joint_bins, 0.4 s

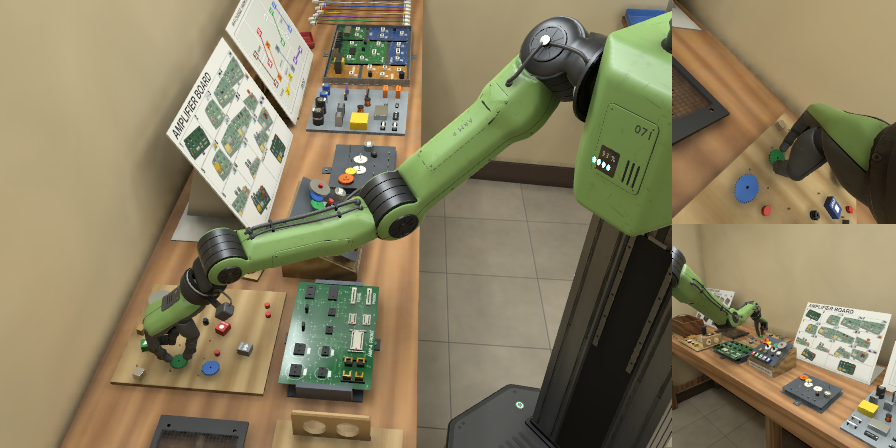R joints 42 15 52 -60 18, 693 -335 32, -1 0 -100, 91 -42 -1, 7, tips 15 31 124, 16 62 126, 6 43 75, -10 40 66. Torso joints 714. Base. Camera 826 405 894, -40 -65 -64, -84 54 -2

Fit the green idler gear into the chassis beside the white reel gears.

129 128 124 131 128 19 128 128 128 128 128 128 128 128 128 128 128 128 128 128 128 128
